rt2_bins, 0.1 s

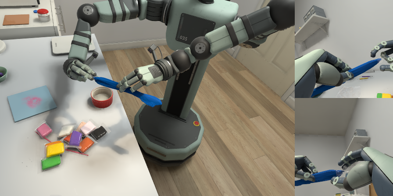R 588 -184 249, 21 98 0, 61 -13 78, 27, tips 13 19 105, 20 59 106, 5 59 105, -8 34 56. L 585 -98 249, 50 -62 -60, -78 -3 -63, 0, tips 15 -35 104, 19 -42 105, 5 -40 105, -8 -36 47. Camera 950 95 623, -68 -21 -70, -40 91 11

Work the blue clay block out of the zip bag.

0 128 129 128 128 128 128 188 128 133 128 127 125 129 128 126 129 128 128 128 128 128 128 128 128 128 255 128 128 128 128 128 128 128 128 128 128 128 128
